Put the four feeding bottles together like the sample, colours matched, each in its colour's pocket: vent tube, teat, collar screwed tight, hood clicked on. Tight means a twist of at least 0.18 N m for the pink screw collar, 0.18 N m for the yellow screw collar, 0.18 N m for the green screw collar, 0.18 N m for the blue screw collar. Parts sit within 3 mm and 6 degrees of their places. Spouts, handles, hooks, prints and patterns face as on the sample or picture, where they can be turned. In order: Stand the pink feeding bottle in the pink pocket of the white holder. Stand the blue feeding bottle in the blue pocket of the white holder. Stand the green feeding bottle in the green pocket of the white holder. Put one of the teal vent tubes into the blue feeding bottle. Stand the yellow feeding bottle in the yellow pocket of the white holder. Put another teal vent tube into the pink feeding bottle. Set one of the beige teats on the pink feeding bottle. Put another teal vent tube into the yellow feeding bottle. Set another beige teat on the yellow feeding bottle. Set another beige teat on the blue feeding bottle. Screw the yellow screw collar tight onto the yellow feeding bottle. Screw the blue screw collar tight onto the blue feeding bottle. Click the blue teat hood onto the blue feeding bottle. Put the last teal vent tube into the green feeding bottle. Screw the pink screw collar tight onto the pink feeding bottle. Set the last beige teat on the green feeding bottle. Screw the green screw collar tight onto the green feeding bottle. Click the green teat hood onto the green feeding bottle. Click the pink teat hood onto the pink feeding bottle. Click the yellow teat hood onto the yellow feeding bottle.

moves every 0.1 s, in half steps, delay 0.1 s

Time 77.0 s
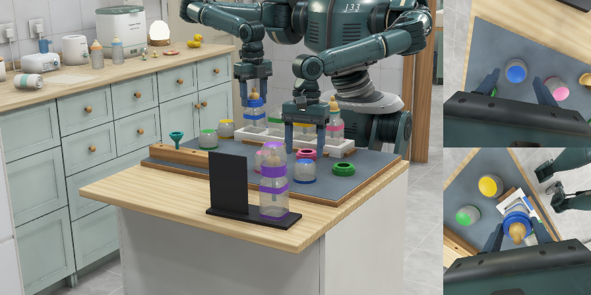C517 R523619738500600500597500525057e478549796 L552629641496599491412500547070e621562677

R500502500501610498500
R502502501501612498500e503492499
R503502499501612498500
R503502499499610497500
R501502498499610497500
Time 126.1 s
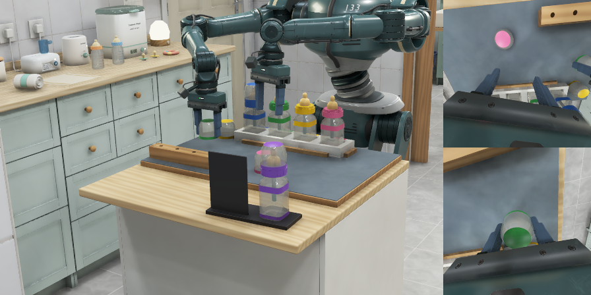C517 R489632722499600500419500558057e478564795 L531614677495600496435500576070e608558683

R551410505 L480560419496466505500
R564418505e504458491 L484560446496474503500
R573424505 L491554473497484501500
R577428506 L496532494499492502500
R577430506 L498510499
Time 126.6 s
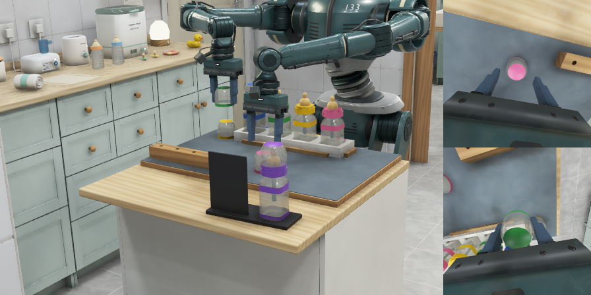C517 R507607723499600500419500558057e479553793 L528629662495600492418500558070e602566686

R575428506
R575428506
R577428506501500498500
R577430506e527452468
R580438506
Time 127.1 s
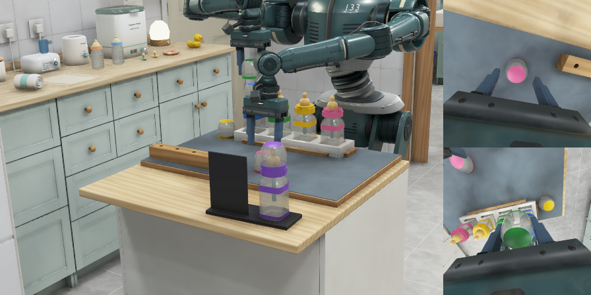C517 R527588725500600500419500558057e484543785 L527629662494600492418500558070e602566686

R581456506
R563512504
R538568501
R513598500
R504598500
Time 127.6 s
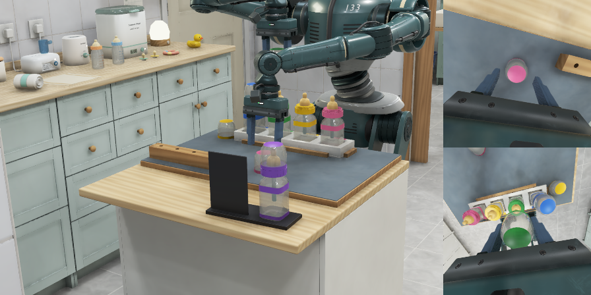C517 R540595725500600500419500558057e488544778 L527629662494600492418500558070e602566686

R500580500
R500558500
R500530500
hold
R500500500
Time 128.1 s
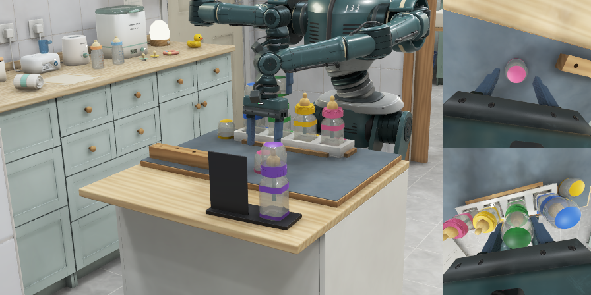C517 R541608726500600500419500558057e486551777 L527629662494600492418500558070e602566686

hold
R498502499500500500490
R498508499
R496516498
R499522497e501502498
R499524497
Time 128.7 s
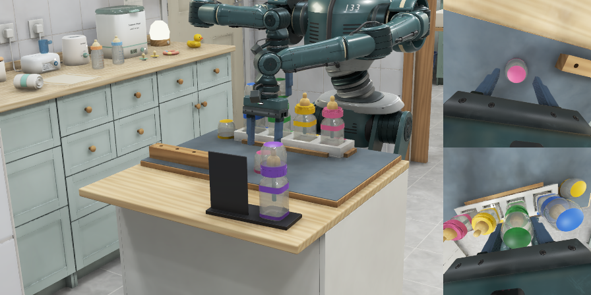C517 R540610725500600500419500558057e486552777 L528629662494600492418500558070e602566686

R500518500
R500514500
R500514500
R500518500
R500524500
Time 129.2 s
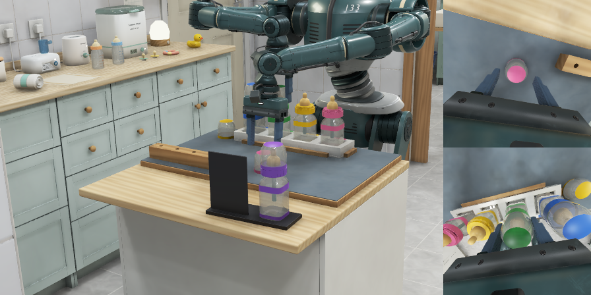C517 R540614725500600499419500558057e486553777 L528629662494600492418500558070e602566686

R500532500
R500538500
R500544500
hold
hold
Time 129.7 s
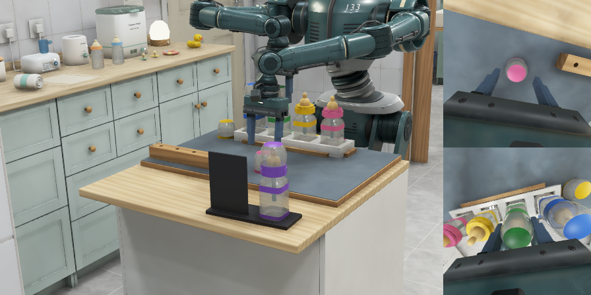C517 R540614725499600500419499558057e487553776 L528629663494599492418500558070e602566686

R500522500 L497526496
R500504500501500498511 L498548495
R500500500 L499558497
R502494501 L500550500
L499540502
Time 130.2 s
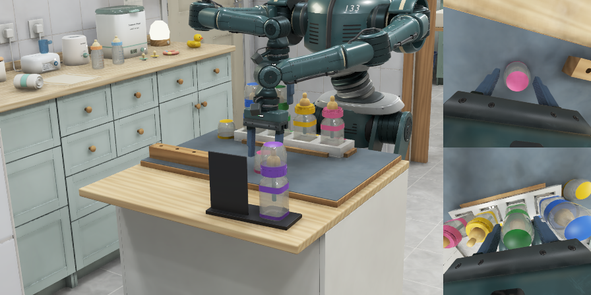C517 R540614725499600500419499558068e487553776 L528639662494600492418500558070e601571687

R500494500 L500532500
R498472499 L500522500
R497444501 L500512500500500500480
R493420505500510500503
R481412511500520500500
